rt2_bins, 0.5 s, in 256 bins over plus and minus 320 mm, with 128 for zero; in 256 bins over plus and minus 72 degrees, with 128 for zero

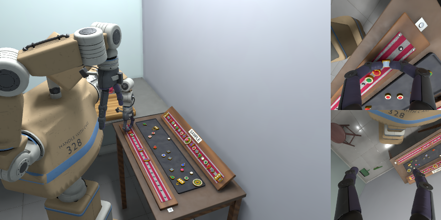R 279 -99 540, 0 0 -100, 0 100 0, 126, tips 0 -74 146, 0 74 147. L 73 557 22, 0 0 -100, 17 99 0, 12, tips 0 15 130, 0 -13 130. Base. Camera 589 -758 947, -18 85 -49, 97 22 2

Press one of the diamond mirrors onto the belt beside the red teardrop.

0 128 128 128 128 128 128 0 128 128 128 128 128 128 128 128 128 128 128 128 255 128 129 128 128 126 129 128 128 128
